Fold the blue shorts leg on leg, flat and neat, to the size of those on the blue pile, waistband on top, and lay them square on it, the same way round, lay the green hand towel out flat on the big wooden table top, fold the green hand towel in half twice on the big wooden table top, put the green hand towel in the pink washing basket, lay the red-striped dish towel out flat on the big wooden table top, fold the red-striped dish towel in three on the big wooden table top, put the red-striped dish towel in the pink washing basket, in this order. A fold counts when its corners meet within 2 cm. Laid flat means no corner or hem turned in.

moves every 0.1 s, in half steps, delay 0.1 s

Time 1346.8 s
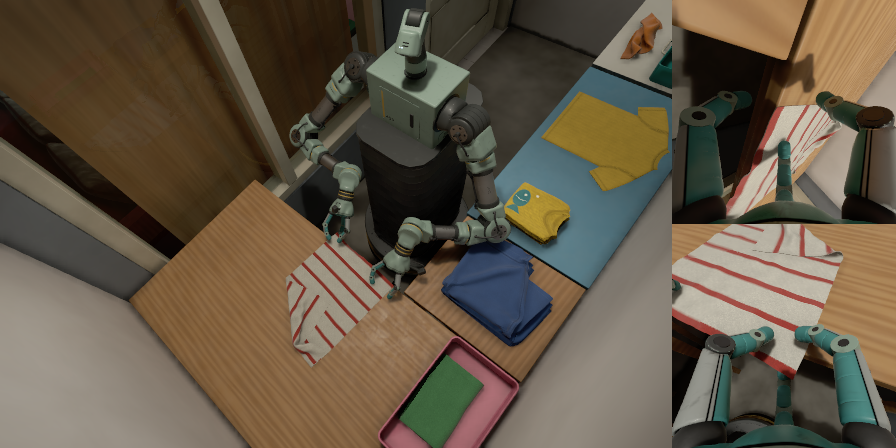C562 R443850414468552421429542556039t500479646i518511646m465520646e417817514 L488855365456570444529452417081t500549646i542476647m458477646e582828405

R503506507t500504500i496497500
R503506505t500504500i496497500 Lm500498500
R503504505t500504500i496498500 L502500502
R503504505t500504500i496498500 L503500505
R503504507t500504500i496498500 L505500507
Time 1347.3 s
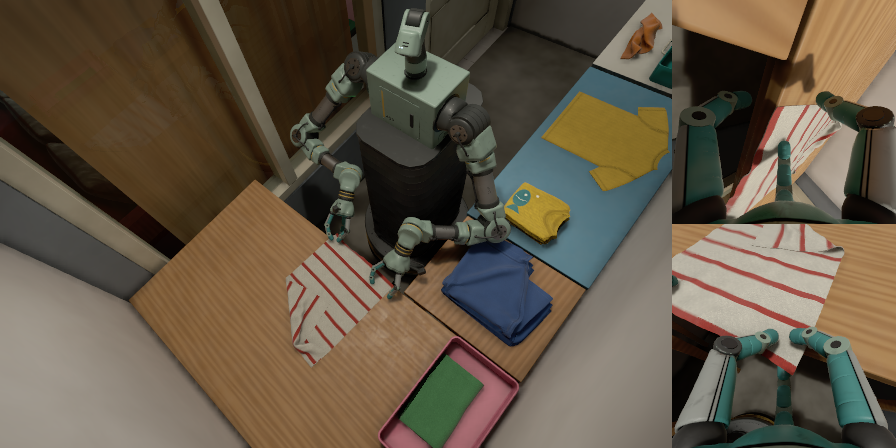C562 R444852415468552421429542556031t500485646i513507647m465520646e417818515 L488855365456570444529452417081t500549646i542476647m458476646e583828405

Rt500504500i496498500 L507498507
Rt500504500i496497500 L509498508
R500498502t500504500i495497500 L509498510m502498501
Rt500504500i495497500 L509498510
Rt500504500i495497500 L509498510m503499500
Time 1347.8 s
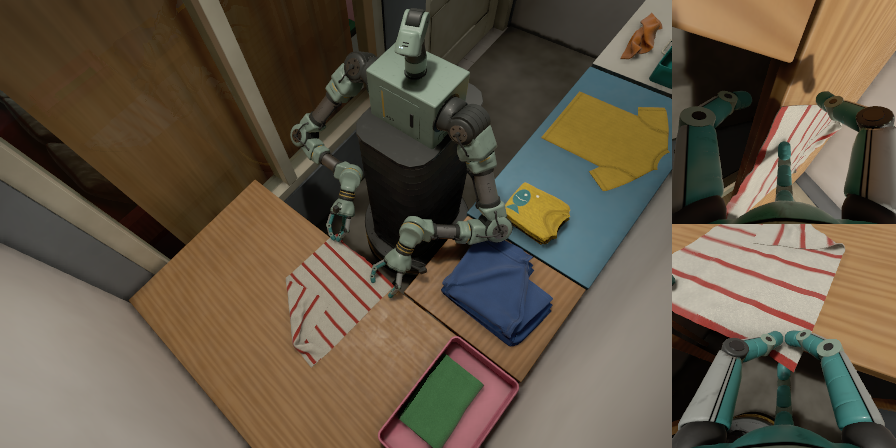C562 R444853416468552421429542556022t500491646i507504647m465520646e417818516 L489855366456570444529452417082t500549646i542476647m457476647e584828406

Rt500505500i495497499 L509498510
Rt500505500i494496499 L509498510m504499500
Rt500506499 L509498510
Rt500503498i496496497m502499500 L509498510
R502498502t500510494i486491491m511494498 L509498510m504498500
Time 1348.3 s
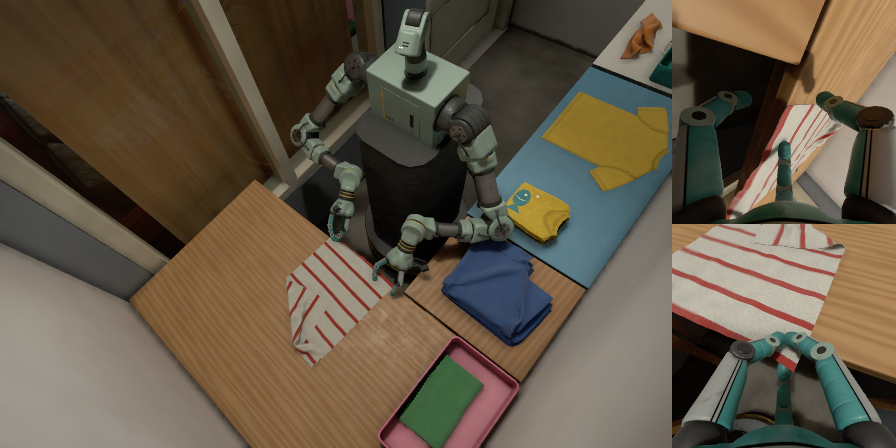C562 R444853416468552421429542556020t500494648i505505649m465520646e417818516 L491855368456570444529452417081t500548646i542476647m457476647e586828407

Rt500506498i495495497m503499500 L507498509
Rt500506499m504498500 L507498507m504498499
Rm503498501 L505500507
Rm503498501 Lm504498499
Rm504498500
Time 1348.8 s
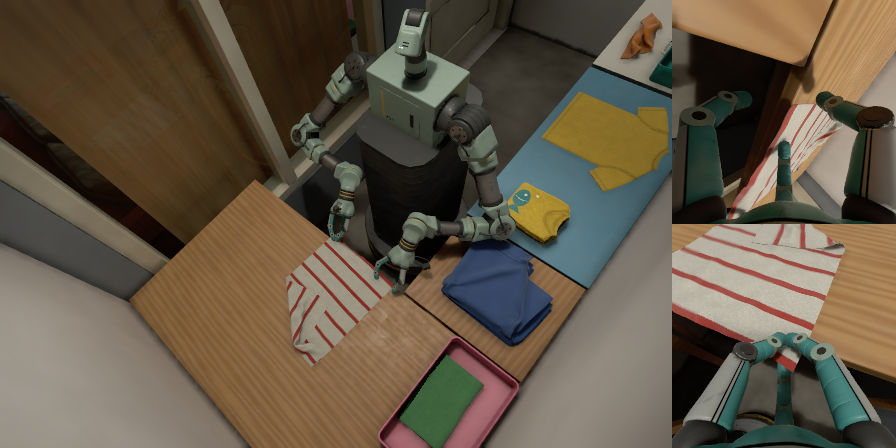C562 R444853416468552421429542556014t500495648i505506649m472516646e417818516 L493855369456570444529452417081t500548646i542476647m458476646e587828407

Ri495494497m504497500 L502498502
Rm505497500
Lm504498500
Rm504498500
Rm505497500
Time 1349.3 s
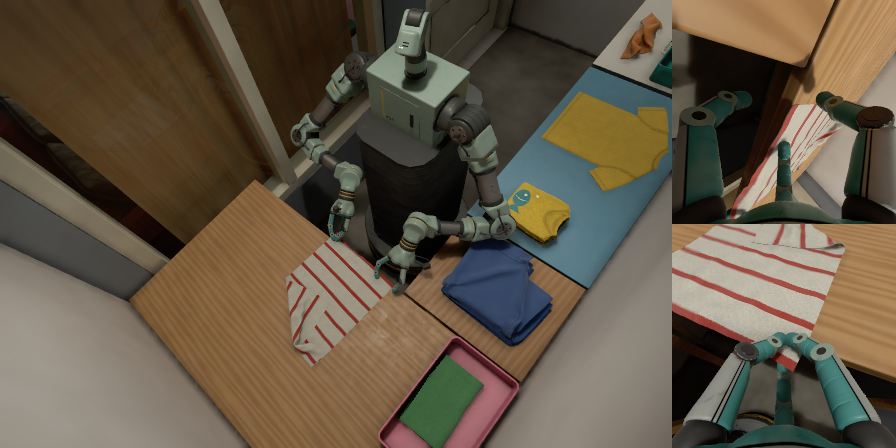C562 R444853416468552421429542556010t500496648i505506649m478513647e417818516 L493855370456570444529452417081t500548646i542476647m458476646e587828407

Lt500497500i497502500m505501500
Rm505497500 L501492504t500494500i493504499m508504500
R500496500502500498500m505497500 L505488507t500486498i482510496m518510497
Rm505497500 L507488509497502506500t500478495i473516492m528516492
Rm505497500 L508492513498502512500t500503501i504498501m496498501
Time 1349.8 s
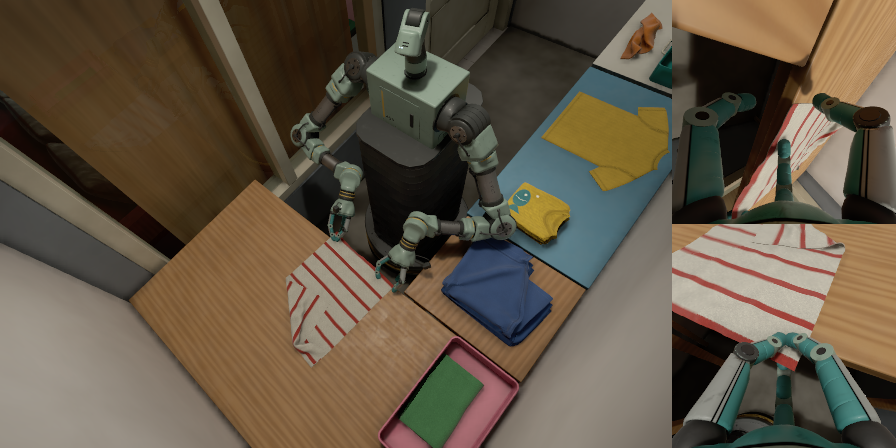C562 R444853416469553421429542557005t500496648i505506649m484509647e417818515 L493855370456570444529452417058t500539646i531482645m469482645e588827407

Rm505497500 L507496519497502516500t500510502
Rm505497500 L504498523497502516500
Rm505497499 L502498523495502515500
Rm506497499 L502500523495502517500
Rm506496499 L502500523497500518500
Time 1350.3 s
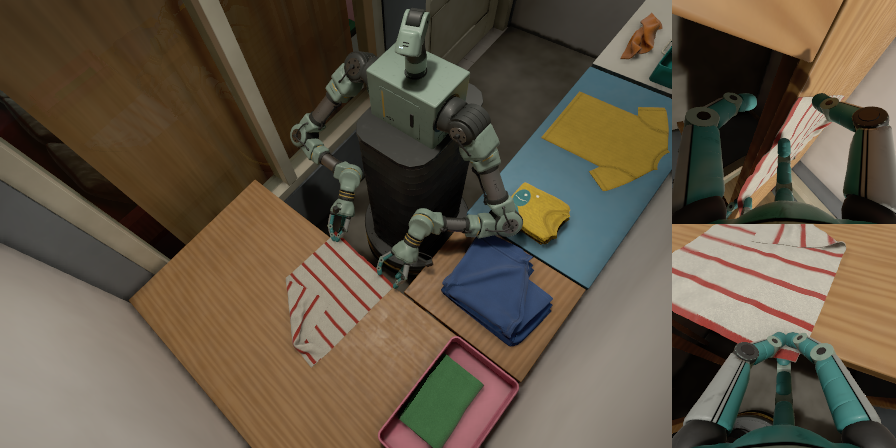C562 R444853416469553421429542557001t500495649i505506650m489506648e417818515 L494854374448564443533453418073t500544647i538478647m462478647e594827411

Rt500506497i493493496m505497498 L504500523497500518500
Rt500517490i479486485m518490488 L505498521497500516500
Rt500526482i468480472m529484476 L505500521497502516500
Rt500531477i463476463m534481469 L503498517500502514500
L504500515500500510500
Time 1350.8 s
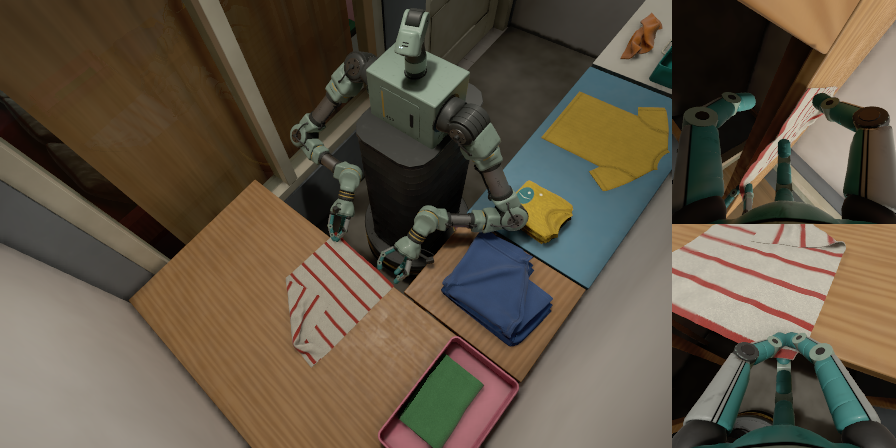C562 R444853416469553421429542557000t500496648i504505649m490506647e417818515 L494854378440556442538456419073t500545647i539478647m461478647e600827416

Ri464476464 L503498509499500506500
Rm533481471
hold
hold
hold
Le499490480
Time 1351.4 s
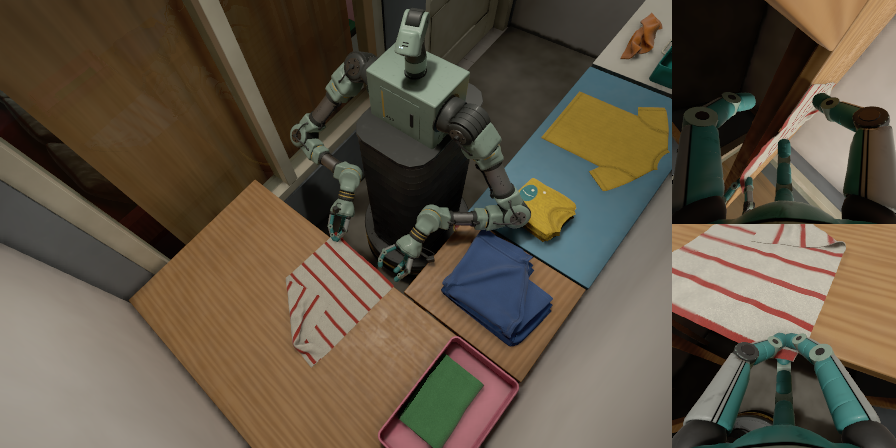C562 R444853416469553421429542557000t500496648i504505649m490506647e417818515 L494854379438553442539457419073t500545647i539478647m461478647e601827417

Le499476457
Le498464437
Le495458432
Le491458434
Le488458437
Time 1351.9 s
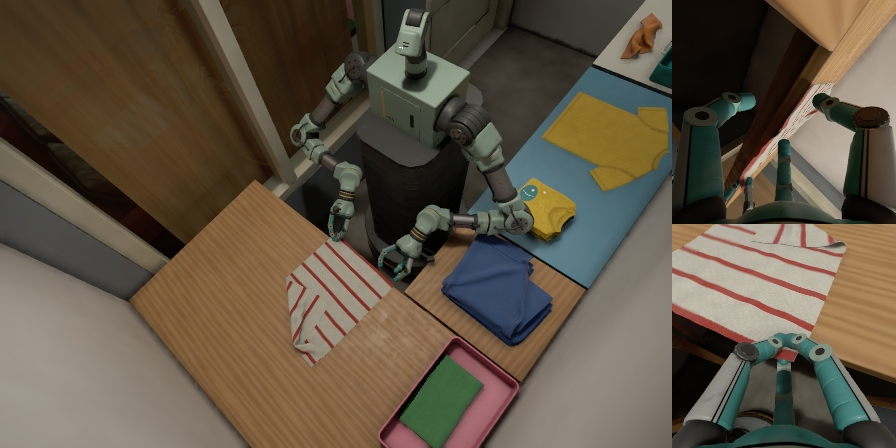C562 R444853415469554422429542557000t500496648i504505649m490506647e417818515 L494854379438553442540457419073t500545647i539478647m461478647e601821406

Le486458441
L502498502e487468455
Le492480474
hold
hold
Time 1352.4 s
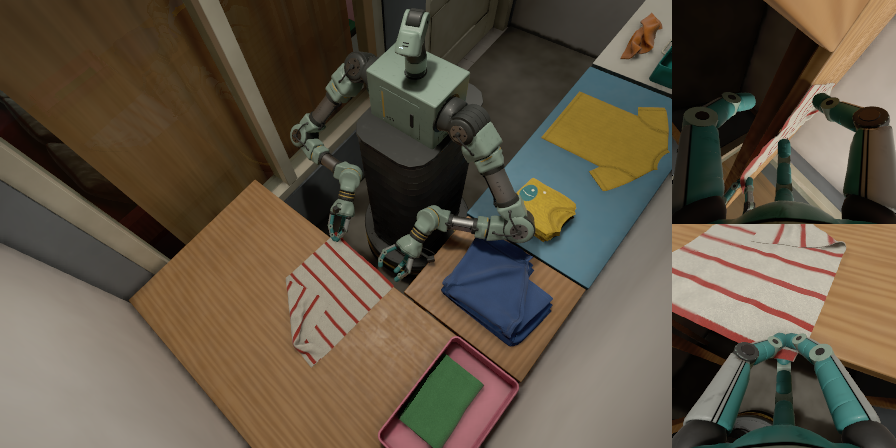C562 R444853415469553421429542557000t500496648i504505649m490506647e417818515 L495855379438553442540457419073t500545647i539478647m461478647e599815398

hold
R501498506 L498498500
R501498508 L495498495
R502496512 L489496492
R501496516 L488496490
R503496519 L486496487
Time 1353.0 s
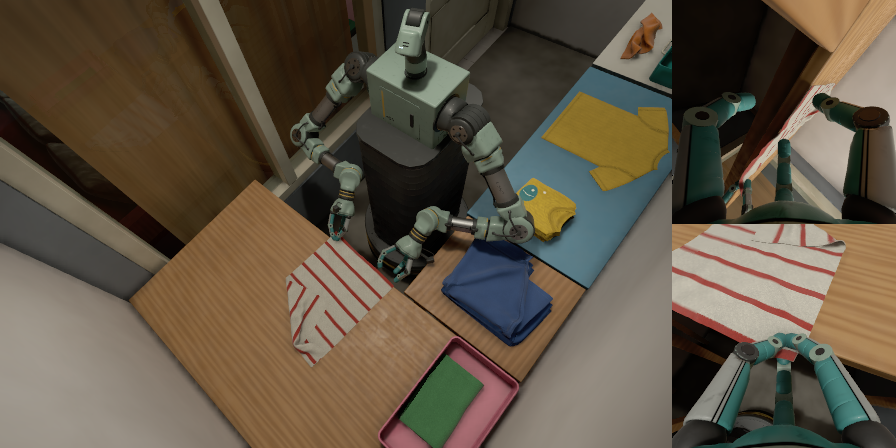C562 R444853417469554421429542557000t500496648i504505649m490506647e417818516 L494855378438553442539457419073t500545647i539478647m461478647e598815397

R501498520 L486496486
R503496519 L486496486
R503496519 L486496487
R503496519 L486496487502498502500
R503498519498500500500 L486496487
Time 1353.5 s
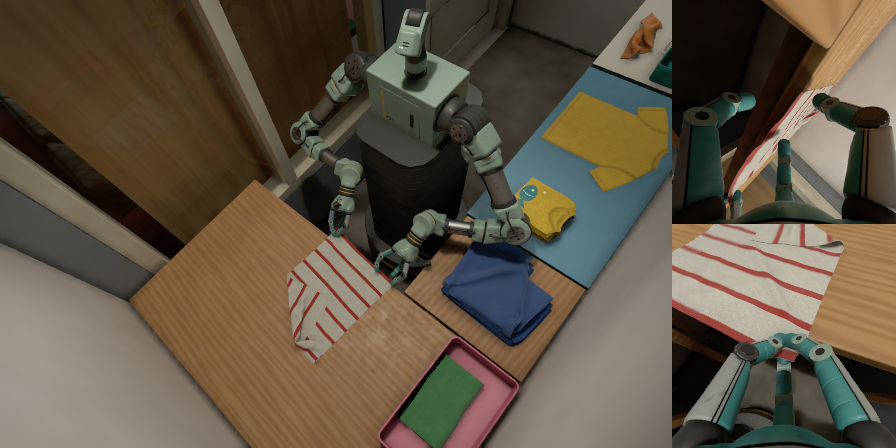C562 R445852420469553421429542557000t500496648i504505649m490506647e417818519 L490854375438553442539457419073t500545647i539478647m461478647e595815396

R503498519 L486498486
R503498519 L486498487
R501496516500500502500 L488498490
R502496512 L491498492
hold
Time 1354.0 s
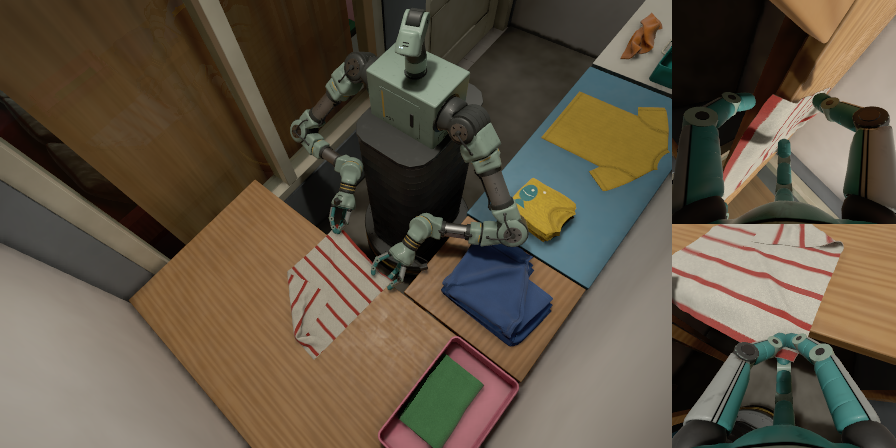C562 R445852424469553421429542557000t500496648i504505649m490506647e416818522 L487854372438553442541458419073t500545647i539478647m461478647e592815395

R501498504
L500496502
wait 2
L498500502
L496502499498502498500
L492502497
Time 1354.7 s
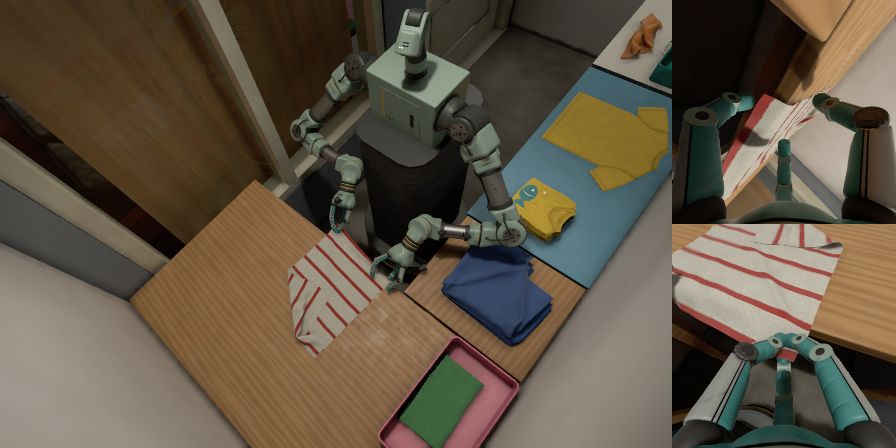C562 R445852424469553421429542557000t500496648i504505649m490506647e416818523 L487855371438553442540458419073t500545647i539478647m461478647e592815395

L491498494
L493492495
L496486497
L500480500
L502476502
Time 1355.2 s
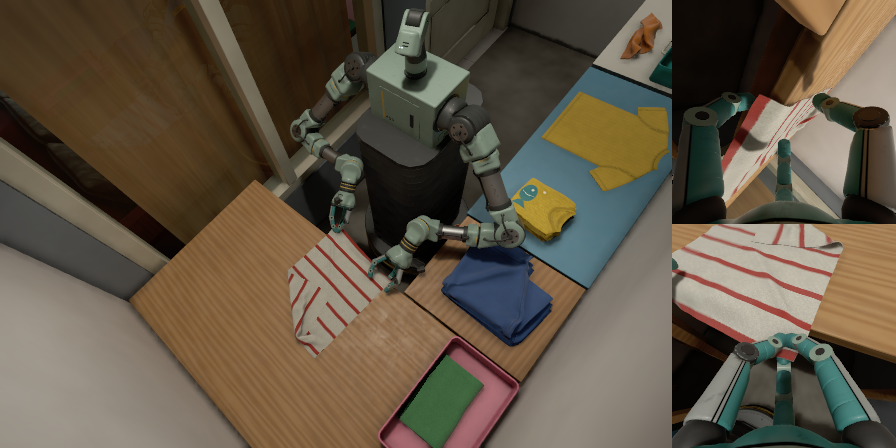C562 R445852424469553421429542557000t500496648i504505649m490506647e416818523 L485854370438553442539457419073t500545647i539478647m461478647e591815394

L502472502
L503470505
L503472505
L503472505
L502472502
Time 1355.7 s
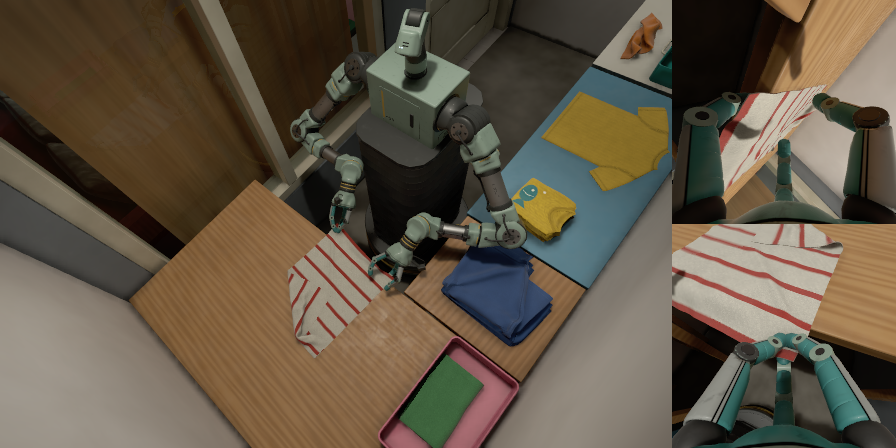C562 R445852424469553421429542557000t500496648i504505649m490506647e416818523 L486849370438553442539457419073t500545647i539478647m461478647e591813393

L500474502
L500482502
hold
hold
hold
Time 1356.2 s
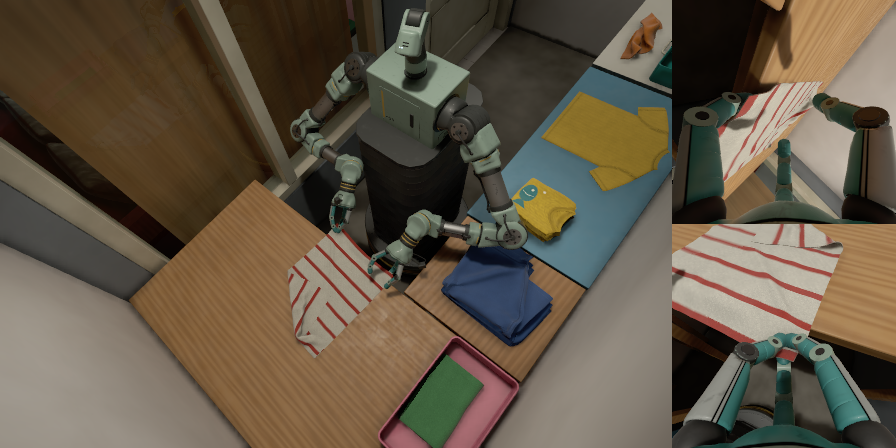C562 R445852424469553421429542557000t500496648i504505649m490506647e416818523 L486845370438553442539457419073t500545647i539478647m461478647e591812392

L504498503t500495500i496502500m505502500
L504500503500498502500
L505502505t500495500i496502500m505503500
L503504505t500495500i495503500m505503500
L503504505t500495500i495503500m505503500
L501504504t500495500i495503500m505503500
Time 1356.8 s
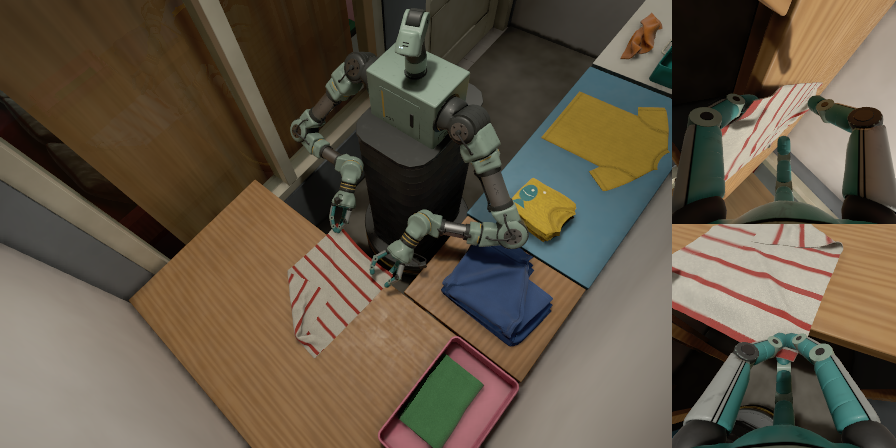C562 R445852424469553421429542557000t500496648i504505649m490506647e416818523 L487846371438553441540457419059t500537647i533481647m468481647e592813393

L503502505t500495500i495503500m505503500
L503502505t500495500i495503500m505503500
L503502505t500495500i495503500m505503500
L503504505t500495500i495503500m505503500
L503504505t500495500i495503500m505503500
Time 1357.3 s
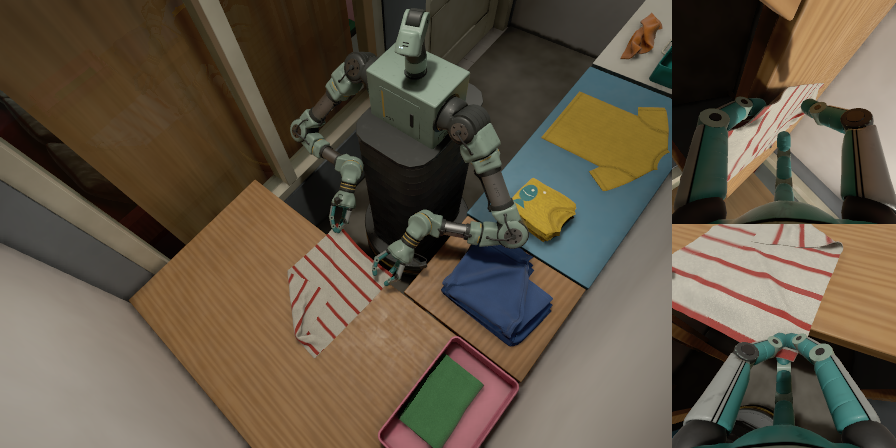C562 R445852424469553421429542557000t500496648i504505649m490506647e416818523 L487847371438553442540457419043t500529647i526485647m475485647e592813393

L503504505t500495500i495503500m505503500
L503504505t500495500i495503500m505503500
L503504505t500495500i495503500m505503500
L503504505t500495500i495503500m505503500
L503504505t500495500i495503500m505503500
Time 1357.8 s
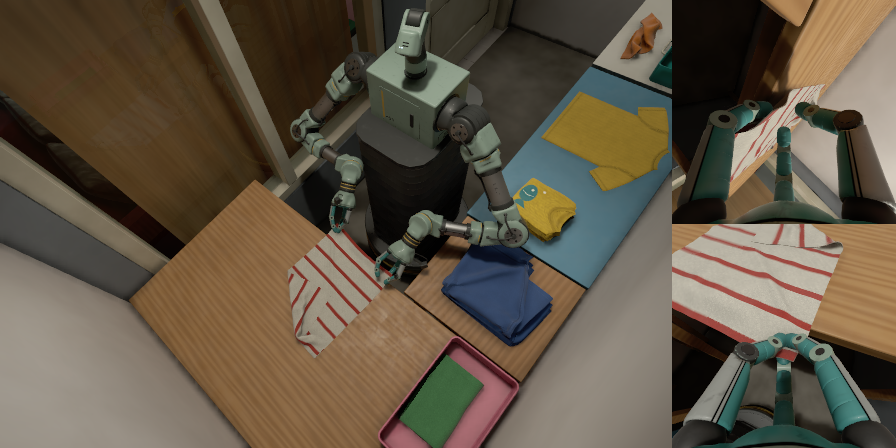C562 R445852424469553421429542557000t500496648i504505649m490506647e416818522 L488849372438553442540458419027t500522647i519489647m482490647e593814394

L503504505t500495500i495503500m505503500
L503504505t500495500i495503500m505503500
L503504507t500495500i495503500m505503500
L505504507t500495500i495503499m505503499
L505504507t500495500i495503499m506503499
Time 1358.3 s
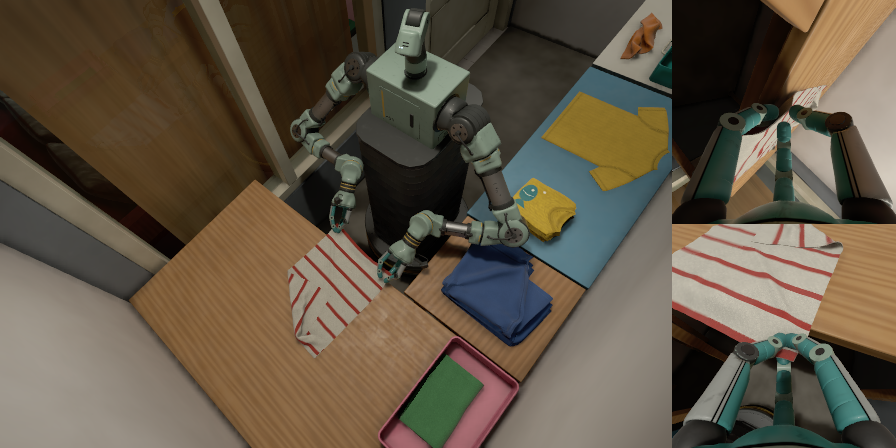C562 R445852424469553421429542557000t500496648i504505649m490506647e416818522 L488850373438553442540457419011t500514647i512493647m489494647e593814395

L503504505t500495500i495503500m505503500
L503504505t500495500m504503500
L503504505t500495500i496503500m504503500
L503502505t500495500i494503499m506503499
L504502503t500494500i493503499m507503499
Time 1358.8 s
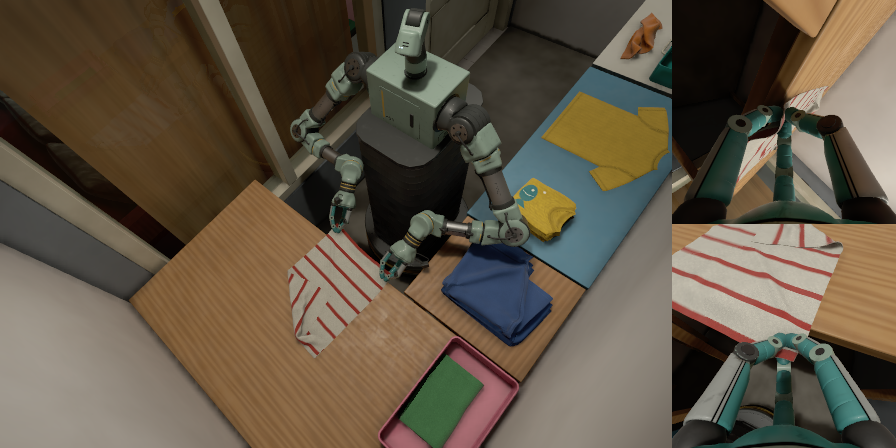C562 R445852424469553421429542557000t500496648i504505649m490506647e416818522 L489852373438553442540458419002t500508648i509495648m493496648e594815395

Lt500493499i492504498m507504498
L502500502t500493496i491505495m510505494
Lt500482490i478513485m524513484
Lt500473482i467519472m535519471
Lt500471480i465520469m536520468
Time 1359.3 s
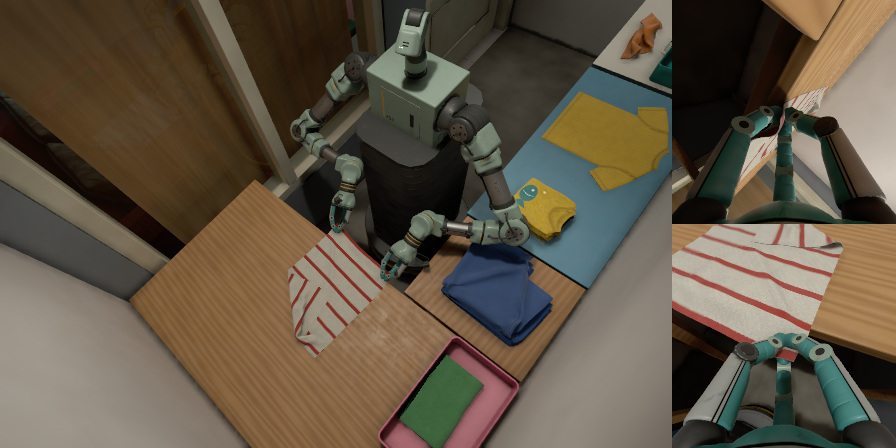C562 R445852424469553421429542557000t500496648i504505649m490506647e416818522 L489852373438553442540458419000t500507648i508496649m494498648e594815395

Lt500476486i471516478m529516477
Lt500483491i478512486m522511486
Lt500486493i483510490m517508490
Lt500486492i482511489m519508489
Lt500489494i486508492m515506492
R502496502 L500496502t500490495i487508493m514505493
R502488502e504496503 L500488502e497488493
R502476502e504482503 L500476502e497476493
R500460502e502464502 L500460502e497458495
R500446502e498450500 L502446502i486508492m514506492e498450498
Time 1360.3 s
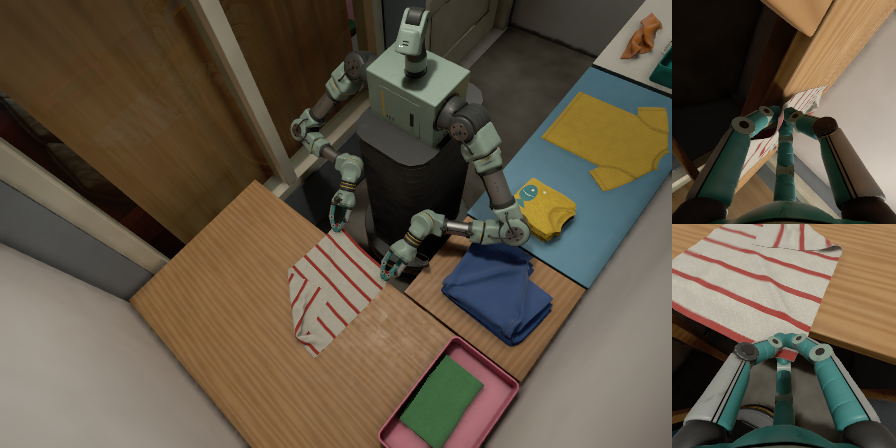C562 R445849424469553421429542557000t500496648i504505649m490506647e417816523 L489849373438553442540457419000t500507648i508495649m493499649e594811395

R500434502e496444497 L502432502t500489494i485509491m516506491e499444496
R500436502e496446497 L502436502t500488494i484510490m517507490e498446498
R500440502e498446498 L500442502t500487493i483510489m518508489e498448498
R502448502e500448500 L500448502t500486492i482511488m519508488e498450500
R502448502e500448500 L500448502t500485492i481511488m520509488e498448500
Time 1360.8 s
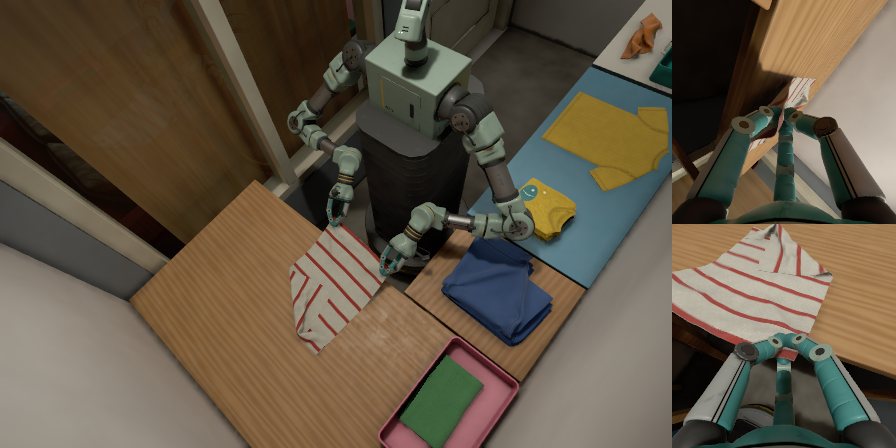C562 R445836424469553421429542557000t500496648i504505649m490506647e417804523 L489836373438553442540457419000t500507648i508495649m493499649e594799394

R502448502e500446500 L500446502t500484492i480512487m521509487e498448500
R500446502e498444500 L502446502t500484491i479513486m522510486e498448500
R500448502e498446500 L500448502t500483490i478513485m523511485e498448500
R500446502e498446500 L501448504e498448500
R502446502e500448500 L500446502e498448500
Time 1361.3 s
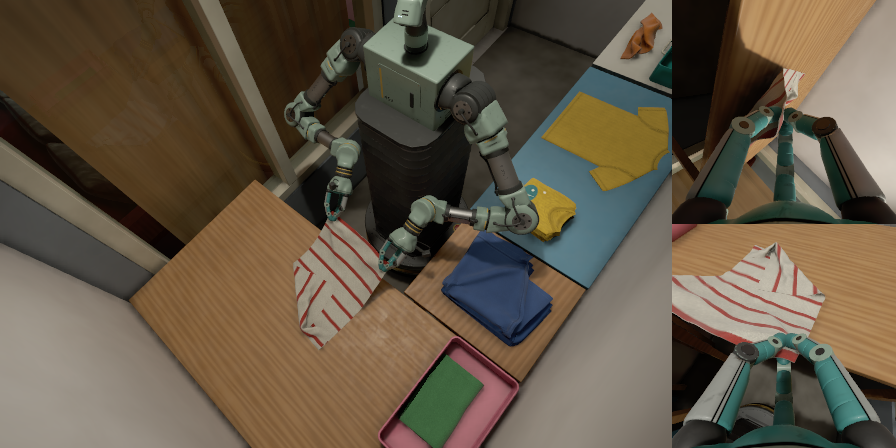C562 R445825424469553421429542557000t500496648i504505649m490506647e417793523 L489825373438553442540457419000t500506648i508495649m493498649e594788394

R502448502e500448500 L500448502e498448500
R502458502e502450500 L500458502e498452502
R500472502e500462500 L501472504e497466504
Re500478500
hold
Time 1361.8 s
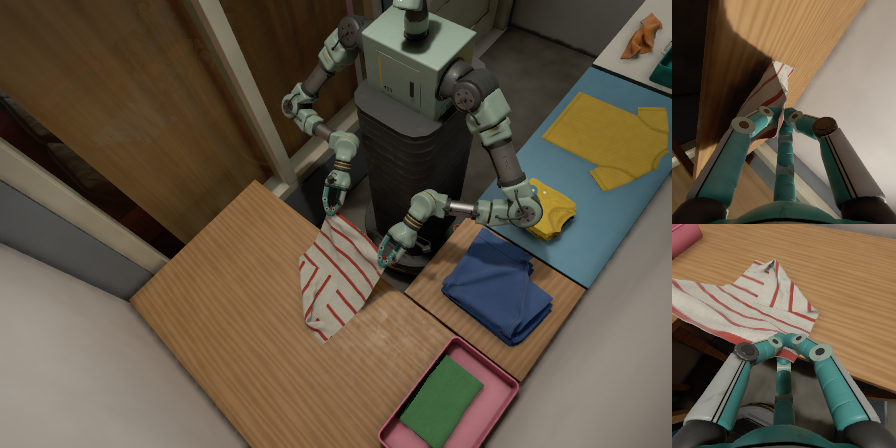C562 R445817424469553421429542556000t500496648i504505649m490506647e417785523 L489817373438553442540458419000t500506648i508495649m493499649e594780395

hold
R502496502 L500496500
hold
L500494500500500500500
hold
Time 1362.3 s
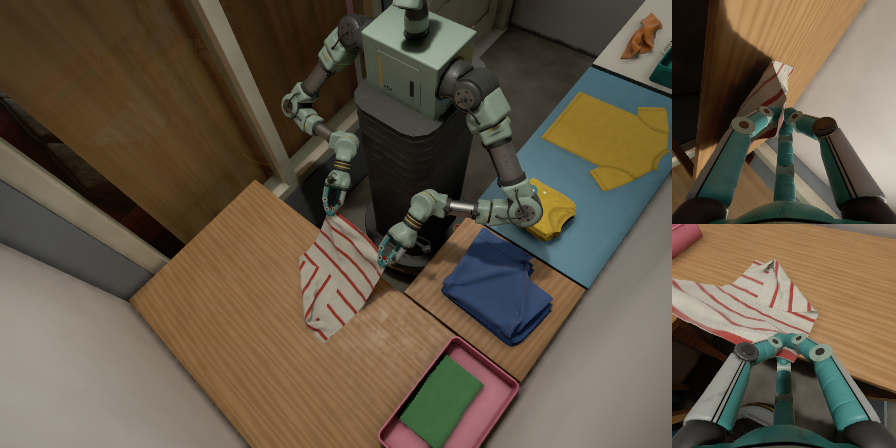C562 R445817424469553421429542557000t500496648i504505649m490506647e417784523 L489817373438553442540458419000t500506648i508495649m493499649e594779395

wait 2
R500496502
R498488500 L500488502
R494480497498500500500 L496480497
R489466490 L493464493498500502500
R486454487496502499500 L490454488
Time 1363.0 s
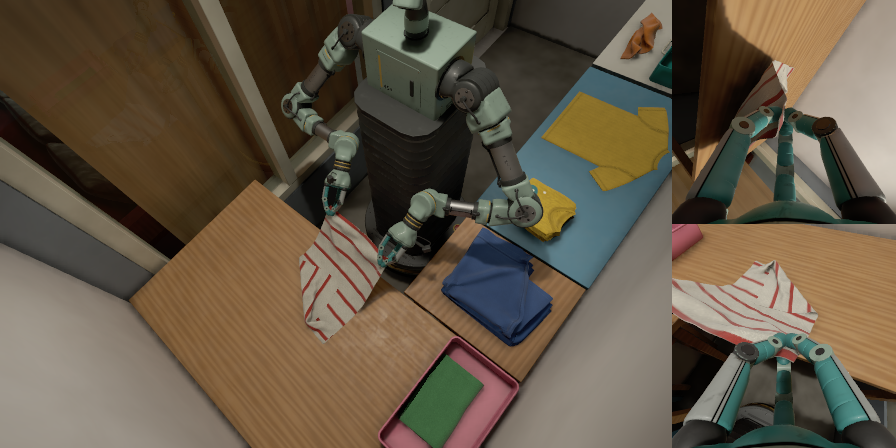C562 R445815424469553421429543556000t500496648i504505649m490506647e416783523 L489815373438553442540458419000t500506648i508495649m493499649e594778394

R481442481496502499500 L484442485497500504500
R479436478496502499500 L483436481
R476432476496500499500 L481432479497500504500
R476432474496500499500 L480432476
R476432474494502499500 L480434476497502504500
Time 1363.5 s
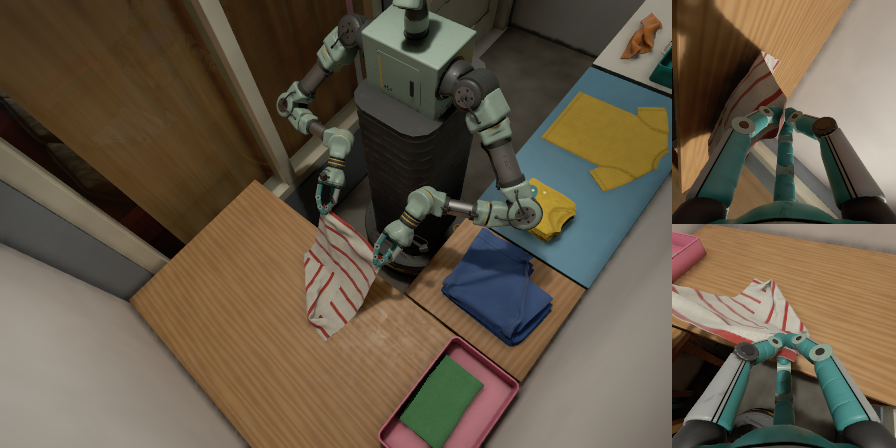C562 R440803419468551420430544556000t500496648i504505649m490506647e412778518 L485803368437551441541457420000t500506648i508495649m493499649e591775389

R474434473494502501500 L478434476497500504500
R474436473 L478436476495500503500
R472436473496500501500 L476436476
R472438471496500499500 L476436474
R470438471494502499500 L476438472497500504500
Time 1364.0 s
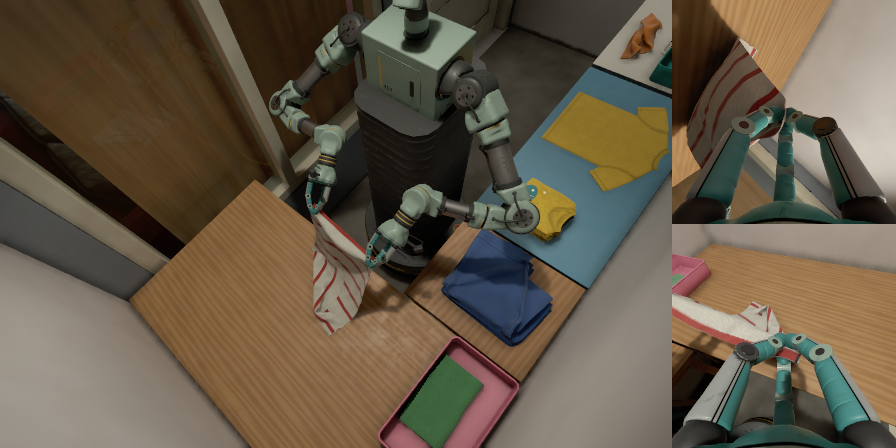C562 R435790412468548418430546555000t500496648i504505649m490506647e408771512 L480790363436548440542456421000t500506648i508495649m493499649e585771384

R470440471 L474440473
R470440471494502499500 L474440473497500504500
R471442469 L474440471497500504500
R469444468494500499500 L474442471495502503500
R469444468 L472444471495502503500
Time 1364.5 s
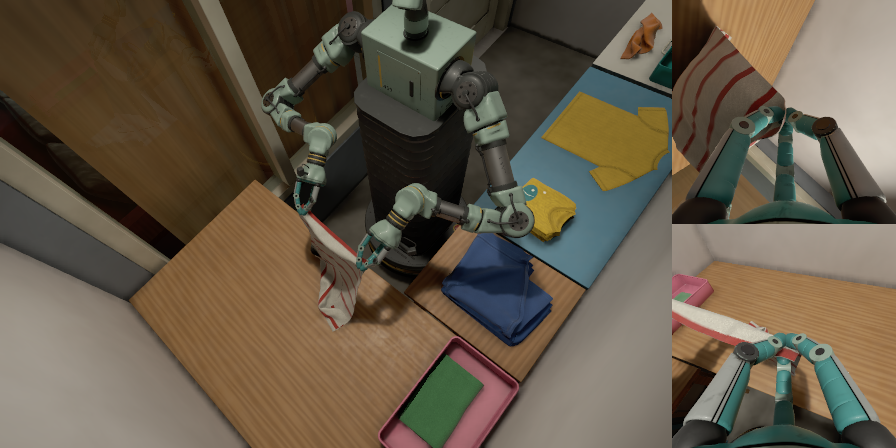C562 R428777405467545417431549554000t500496648i503505649m490506647e404762507 L475777356435545439543456421000t500506648i508495649m493498649e579766379

R469446468494502501500 L470446471495500503500
R467446466494502501500 L470446471495500503500
R467446466492502501500 L471446469495500505500
R466444464492500501500 L469446468495500505500
R466446464494500501500e493472481 L469446466495500505500
